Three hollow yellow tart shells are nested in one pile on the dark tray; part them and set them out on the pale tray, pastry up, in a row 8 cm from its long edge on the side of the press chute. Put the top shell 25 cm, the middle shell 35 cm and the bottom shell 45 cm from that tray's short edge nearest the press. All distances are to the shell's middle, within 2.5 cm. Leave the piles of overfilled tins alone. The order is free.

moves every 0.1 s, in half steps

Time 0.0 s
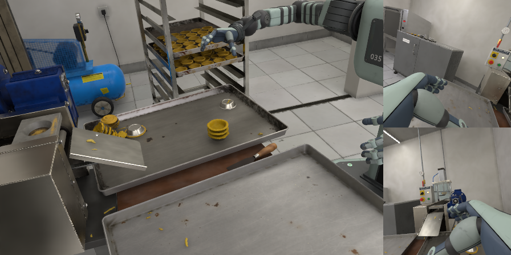C532 R516586496482537409408460502081t513490603i518589604m503590605r489590602e605585580 L572590368416537540544504590081t513510603i518411604m503411605r489410602e686567342

R503498501 L503498501
hold
Ri501500500r500491501
Rm501500500r500464495 L502500499
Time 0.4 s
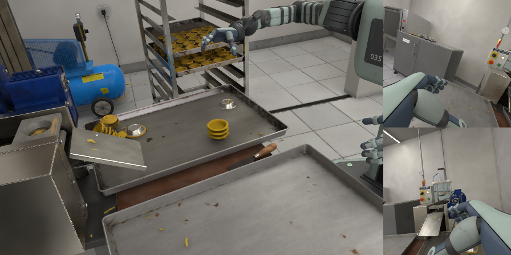C532 R516585496482537409408460502081t513490603i518589604m503590605r489584603e606585580 L572590368416537540544504590081t513510603i518411604m503411605r489410602e686567342

Ri502500500m502500500r502446473
Rr502457456
Rr502481461
Rr501497479
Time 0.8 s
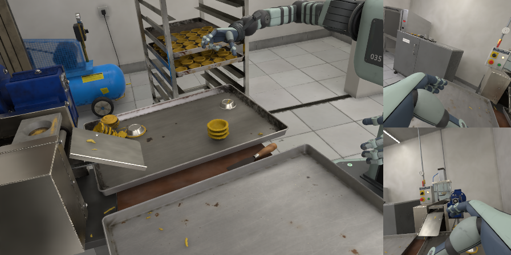C532 R516586496482537409408460502081t513490603i520589604m505590605r491534560e606585580 L572590368416537540544504590081t513510603i518411604m503411605r489410602e686567342

hold
Ri500499501r500500497
R500506496504502498500t500502501i500498501m500499500
R498516487508508494500t500506502i500495502m500497501r500500498
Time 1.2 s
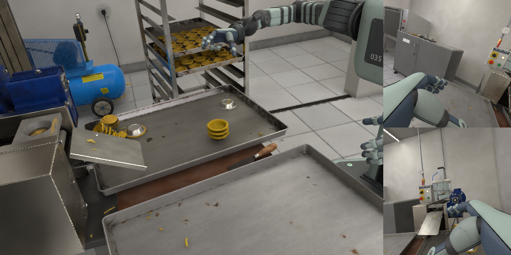C532 R516587496481539410408461502081t513490604i520587605m505589605r492534556e605585580 L572590368416537540544504590081t513510603i518411604m503411605r489410602e686567342

R498528477512514488500t500501500i500499500m500498500r500500499
R496538469516518483500t500505501i500499500m500497500
R494542465520520481500t500498499i500502499m500500499r500500501
R494544465520520481500m500501500
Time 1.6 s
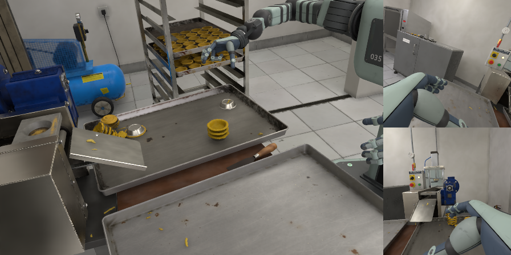C532 R514596489475553419405472511081t513493604i520586605m505587605r492534555e598581579 L572590368416537540544504590081t513510603i518411604m503411605r489410602e686567342

R494544465520520481500i500502500
R494544465520520481500t500499500
R494546465522520481500
R494546465522520481500
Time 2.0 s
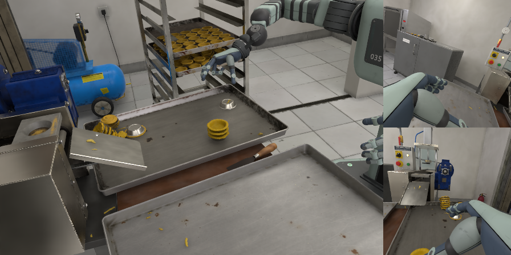C532 R513607482473568432404484522081t513491604i520588605m505588605r492534556e582576573 L572590368416538540544504590081t513510603i518411604m503411605r489410602e686567342

R493546468520520481500
R493546468520522481500
R494548470520522481500
R494548470520520481500
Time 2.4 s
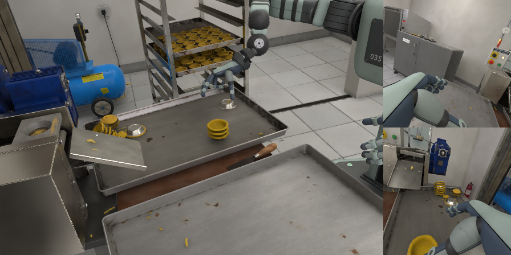C532 R511618475474580446406493535081t513491604i520588605m505588605r492534556e561567557 L572590368416538540544504590081t513510603i518411604m503411605r489410602e686567342

R494550474522520481500e425456385
R496550478522522481500e439448378
R497542484517520485500e458460396
R497534490513514489500e476478427
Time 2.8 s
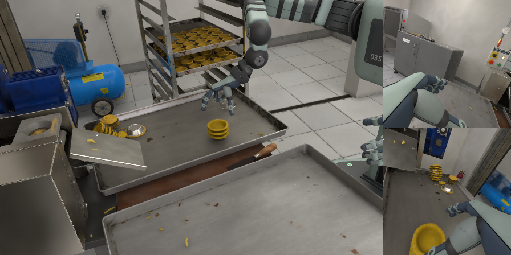C532 R510628471478590462412499547081t513491604i520588605m505588605r492534556e549558534 L572590368416537540544504590081t513510603i518411604m503411605r489410602e686567342

R501522497507508492500
hold
hold
R501498502500500500500 L501498502
hold
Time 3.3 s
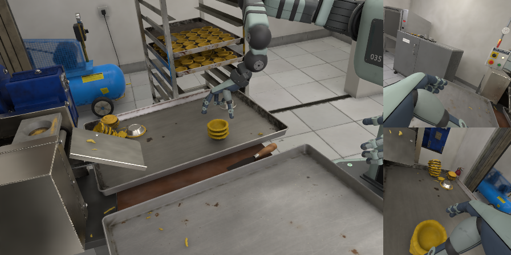C532 R510630471480591464413500549081t513491604i520588605m505588605r492534556e547557529 L572590368416537540544504590081t513510603i518411604m503411605r489410602e686567342

R500506496
R497516490e496492478
R497528488e494490470
R498534487e493494468
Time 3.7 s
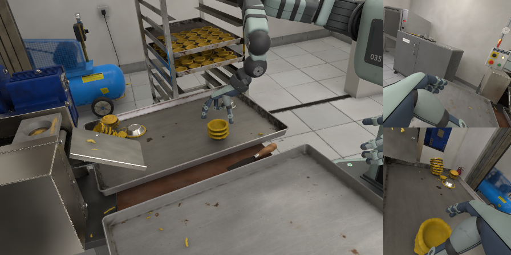C532 R509635468480591465413500549081t513491604i520588605m505588605r492534556e546556525 L572590368416537540544504590081t513510603i518411604m503411605r489410602e686567342

R498532492e493502472
R499524498
R501516502
hold
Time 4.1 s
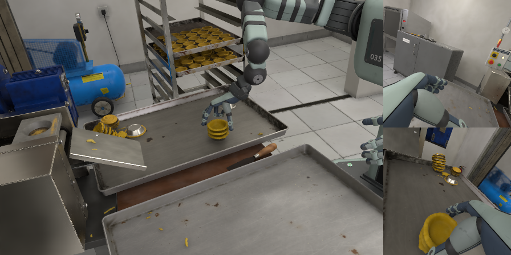C532 R509640468480591464413500549081t513491604i520588605m505588605r492534556e545557522 L572590368416537540544504590081t513510603i518411604m503411605r489410602e686567342

hold
hold
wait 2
R503496501
hold
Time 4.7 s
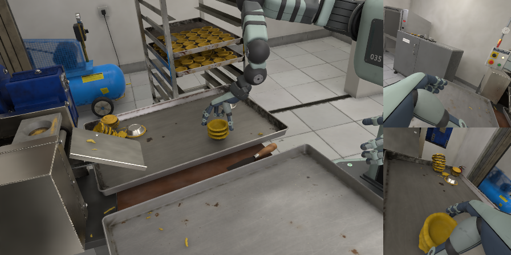C532 R509639468480591464413500549081t513491604i520588605m505588605r492534556e545557522 L572590368416537540544504590081t513510603i518411604m503411605r489410602e686567342

R501498502
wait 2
Rt500505501i500497501m500499500
Rt500508501i500494501m500495500
Rt500511501i500491501m500492500
Rt500511500i500490500m500490500
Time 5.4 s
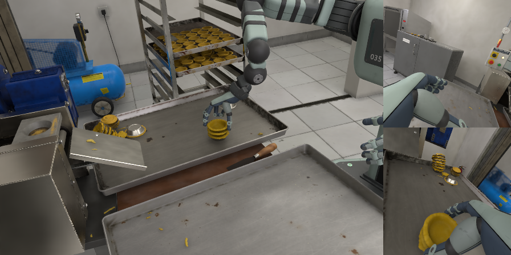C532 R509639468480591464413500549067t513501605i520579606m505582605r492534556e545557522 L572590368416537540544504590081t513510603i518411604m503411605r489410602e686567342

Rt500510500i500491500m500489500
Rt500497500i500504500m500489500
Rt500502500i500501500m500501500r500500499
Rt500507500i500498500m500502500r500500498
